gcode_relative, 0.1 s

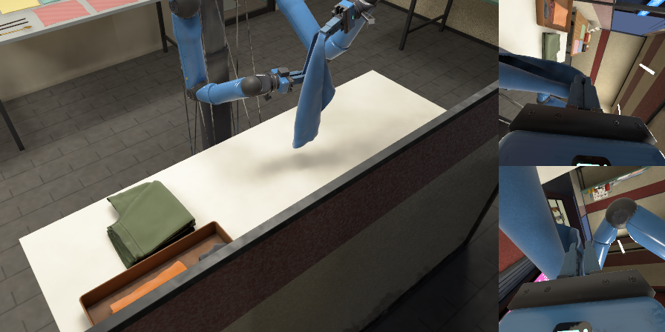R 429 68 375, 20 98 -9, -97 20 9, 14. L 496 83 574, 3 -96 -29, 1 -29 96, 6. Base. Camera 1419 -946 1246, -57 44 -69, 61 79 0

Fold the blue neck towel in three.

T1 G91 G1 X0.7 Y0.1 Z-0.1 A0.0 B0.0 C0.0 S10.7
T2 G91 G1 X0.0 Y0.0 Z0.0 A0.0 B0.0 C0.0 S7.3
